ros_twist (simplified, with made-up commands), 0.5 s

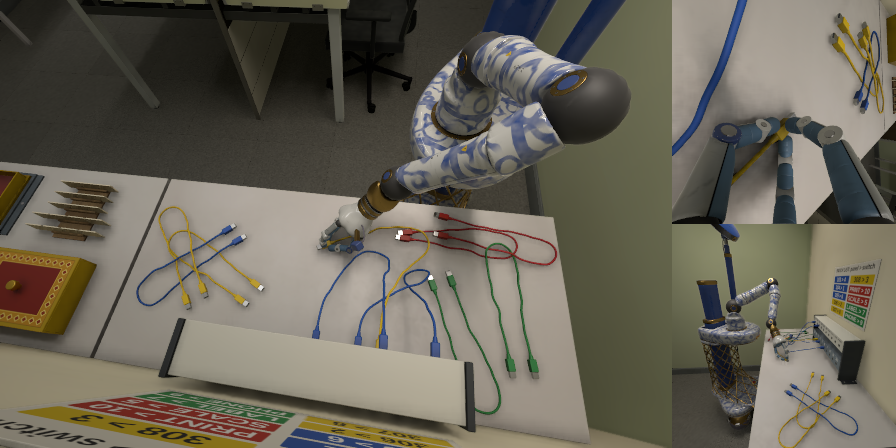R 530 -122 817, 58 -39 -71, -20 -92 34, 12, tips 0 -14 145, 9 5 147, -14 10 146. Base. Camera 742 92 1566, -32 -28 -90, -56 83 -5

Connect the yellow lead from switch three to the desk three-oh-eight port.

twist: {linear: {x: 0.000, y: 0.000, z: 0.045}, angular: {x: 0.00, y: 0.00, z: 0.00}}
gripper: {position: 0.000}
thumb: {thumb_x: 0.000, thumb_y: 0.008, thumb_z: -0.004}
index: {index_x: 0.000, index_y: 0.000, index_z: 0.000}
middle: {middle_x: 0.006, middle_y: -0.004, middle_z: -0.004}
cmd_vel: {linear: {x: 0.000, y: 0.000}, angular: {z: 0.000}}
